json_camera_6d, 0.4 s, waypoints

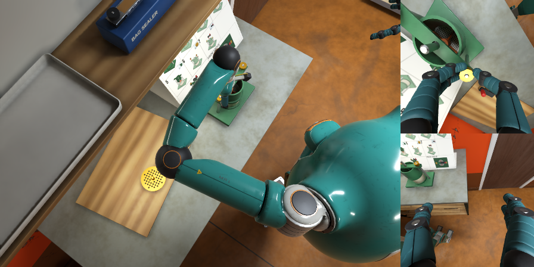R 574 -354 877, -58 -16 80, 56 -79 25, 126, tips 0 -75 146, 12 74 147, -12 74 147. L 75 -126 974, 2 30 95, 12 95 -30, 15, tips 0 18 145, 12 -9 144, -12 -20 147. Base. Camera 1048, -1 -30 -95
{"right": {"position": [0.574, -0.354, 0.877], "rotation": [-0.590, -0.593, -0.548, 0.561, -0.789, 0.249], "gripper": 0.126, "thumb": [0.000, -0.075, 0.146], "index": [0.012, 0.074, 0.147], "middle": [-0.012, 0.074, 0.147]}, "left": {"position": [0.075, -0.126, 0.974], "rotation": [0.993, -0.120, 0.014, 0.119, 0.947, -0.298], "gripper": 0.015, "thumb": [0.000, 0.018, 0.145], "index": [0.012, -0.009, 0.144], "middle": [-0.012, -0.020, 0.147]}, "base": [0.000, 0.000, 0.000]}

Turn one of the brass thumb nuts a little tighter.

{"right": {"position": [0.573, -0.354, 0.877], "rotation": [-0.591, -0.593, -0.547, 0.561, -0.789, 0.249], "gripper": 0.126, "thumb": [0.000, -0.075, 0.146], "index": [0.012, 0.074, 0.147], "middle": [-0.012, 0.074, 0.147]}, "left": {"position": [0.072, -0.127, 0.974], "rotation": [0.994, -0.111, 0.014, 0.110, 0.947, -0.300], "gripper": 0.030, "thumb": [0.000, 0.026, 0.145], "index": [0.012, -0.022, 0.146], "middle": [-0.012, -0.025, 0.147]}, "base": [0.000, 0.000, 0.000]}
